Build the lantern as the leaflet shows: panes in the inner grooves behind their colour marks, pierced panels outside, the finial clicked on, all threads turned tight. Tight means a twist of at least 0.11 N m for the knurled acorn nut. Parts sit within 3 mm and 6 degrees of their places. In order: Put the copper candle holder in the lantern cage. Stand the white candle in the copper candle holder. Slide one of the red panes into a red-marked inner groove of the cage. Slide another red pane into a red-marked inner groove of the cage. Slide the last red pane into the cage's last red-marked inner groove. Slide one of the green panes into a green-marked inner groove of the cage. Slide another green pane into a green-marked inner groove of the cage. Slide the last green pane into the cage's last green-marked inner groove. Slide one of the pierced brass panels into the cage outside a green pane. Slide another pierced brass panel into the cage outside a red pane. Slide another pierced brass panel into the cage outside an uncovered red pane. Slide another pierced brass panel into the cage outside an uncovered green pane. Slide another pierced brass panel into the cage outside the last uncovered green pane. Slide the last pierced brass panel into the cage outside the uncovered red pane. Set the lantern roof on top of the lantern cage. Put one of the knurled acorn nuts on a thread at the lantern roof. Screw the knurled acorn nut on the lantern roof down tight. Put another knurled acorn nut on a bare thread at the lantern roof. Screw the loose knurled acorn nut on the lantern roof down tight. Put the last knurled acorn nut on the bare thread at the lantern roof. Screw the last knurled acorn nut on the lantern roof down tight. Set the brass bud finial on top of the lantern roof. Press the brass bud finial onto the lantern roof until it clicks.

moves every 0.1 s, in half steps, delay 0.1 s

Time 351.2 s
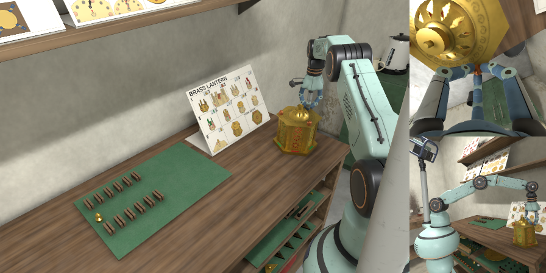C535 R603655525500600500547500588011t500486645i512507646m488507646e592574440

R499496498500616500500
R499498498502616499500
R500496500502614499500
R500496500500614500500i479490487m519489488
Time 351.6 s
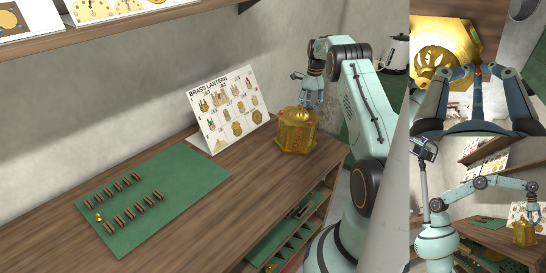C535 R603655525500600500598500521011t500486645i512507646m488507646e592574440

R500496500500614500500
R500496500502614499500
R500496500502616499500
R499496498500616500500
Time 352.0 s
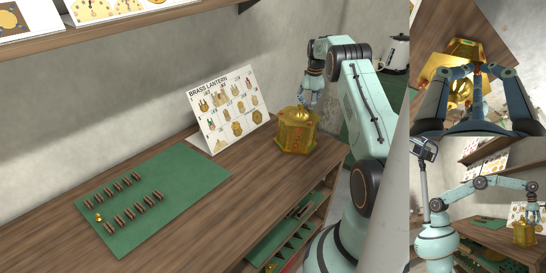C535 R603655525500600500579500439011t500486645i511508646m488507646e592574440

R500496500500608500500t500511495i485492491m516492491
R500496500500566500500t500504498i495497497m506497497
R500496500502516499500t500499500i501500500m499500500
R500496500500454500500t500497500i502502500m497501500
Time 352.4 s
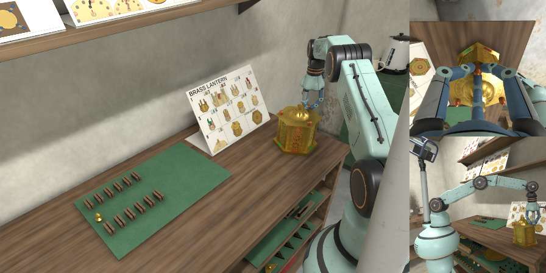C535 R603655525500600500519500402012t500486646i512508646m488507646e592575440

R500496500500408500500t500497500
R500500500500390500500
R499502498500384500500t500500499i501500500
R499502498498386501500t500501500i502500500m499501500
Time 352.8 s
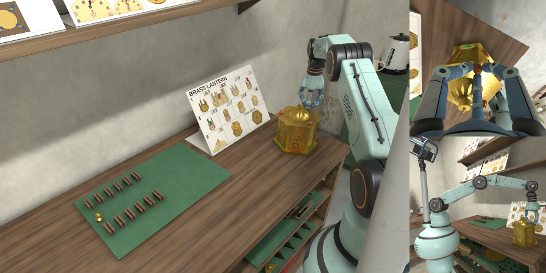C535 R603654525500600501568500427018t500482646i513510646m485508646e592574440

R500500500498386501500t500499501i503500500
R500500500500384500500m499501500
R500500500500384500500m499501500
R500500500500384500500t500499500
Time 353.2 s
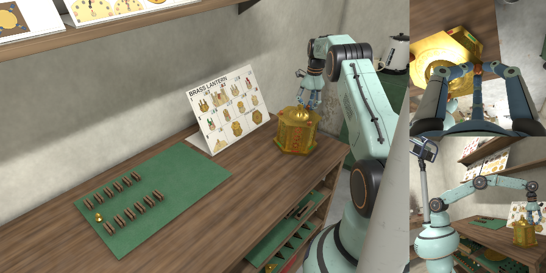C535 R603654525500600500600500505021t500482646i516510646m484509646e592574440

R500500500500386500500t500499500
R502500499500386500500t500499500i501500500
R500500500497386499500
R500500500497386499500
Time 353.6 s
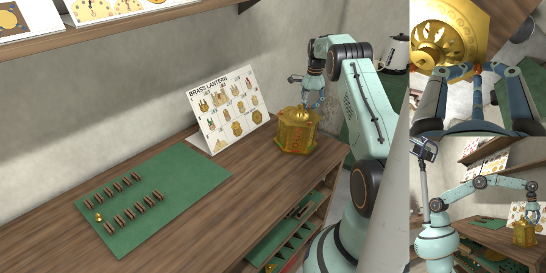C535 R603654525499600501560500580022t500481646i517510646m483509646e592574440

R500500500500386500500
R500500500500386500500
R500500500500386500500
R500500500498384501500
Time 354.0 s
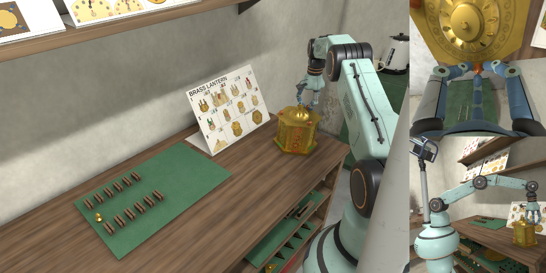C535 R603654525500600500479500598023t500481646i517510646m483509646e592574440

R500500500498386501500
R500500500500386500500
R500500500500386500500
R500500500499384498500
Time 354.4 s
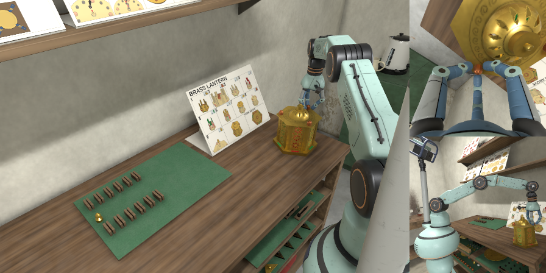C535 R603654525500600500412500547023t500481646i517510646m483509646e592575440

R500500500500386500500
R498500501500386500500
R500500500500384500500t500504500i496498500m504498500
R500500500500384500500
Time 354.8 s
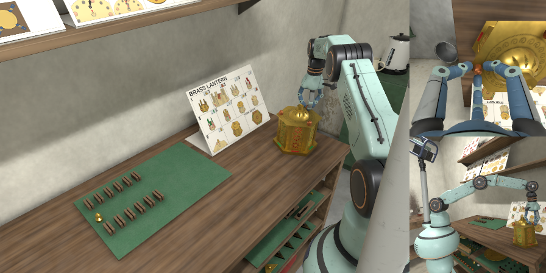C535 R603654525500600500407500462023t500481646i517510646m483509646e592574440

R500500500500394500500t500504500m504498500
R500500500500436500500t500504500i496498500m504498500
R500500500500476500500t500499500i496498500m500501500
Rt500503499i497498499m505498498
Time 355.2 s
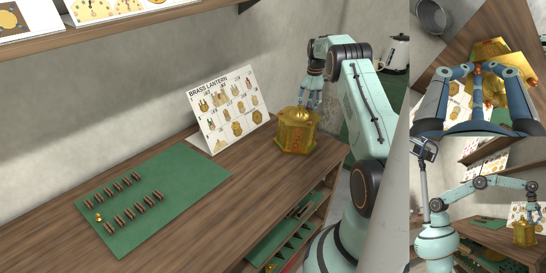C535 R603654525500600500455500411015t500484647i514508647m486508647e592574440

Rt500509495i489493493m513493492
Rt500513494i486491491m517491490
hold
R500498500500508500500m515491492
R500498500500548500500m514491492
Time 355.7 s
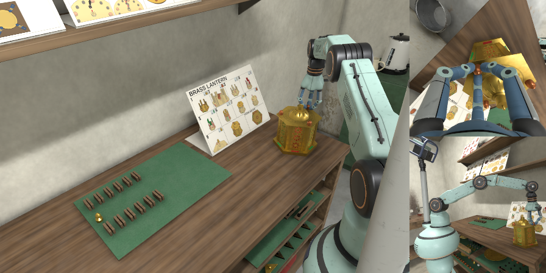C535 R603654525500600500456500410012t500486646i512507646m488507646e592574440

R500498500500592500500
R500498500500610500500t500512494i486492491m515490491
R500498500500614500500t500513493i484491489m517489489
R500498500500616500500t500515492i482490488m519488487
